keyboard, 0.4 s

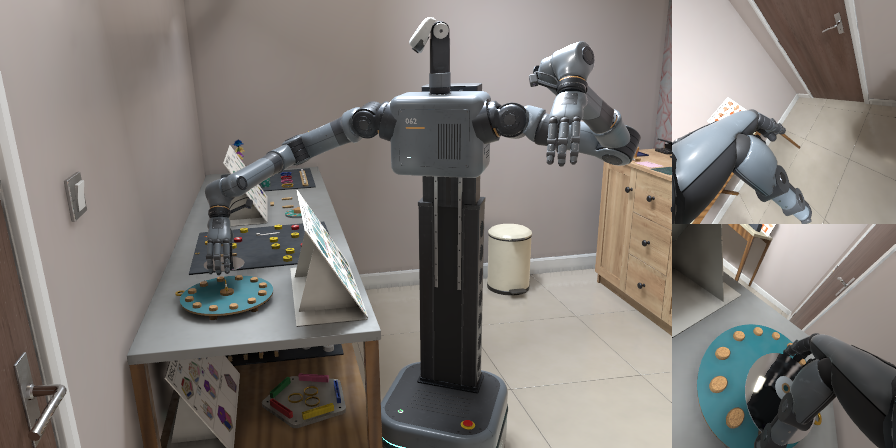R -362 638 1690, 0 100 -2, 1 -1 -100, 96, tips 17 -19 118, 29 110 122, 6 113 122, -18 106 121. L 483 284 1338, 0 100 0, 39 0 92, 96, tips 17 13 122, 29 -106 123, 6 -107 125, -18 -107 121. Base. Camera 736, -2 30 95, 100 5 0

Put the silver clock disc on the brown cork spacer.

R> d10 f15 s50 q3
